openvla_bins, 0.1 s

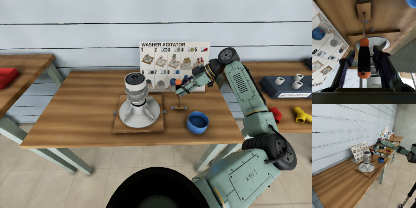R 125 -80 679, -70 43 57, -9 74 -67, 50. Base. Head 2 49. Camera 608, 0 -66 -75

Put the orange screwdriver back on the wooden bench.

128 127 127 129 115 139 105 128 128 128 128 128
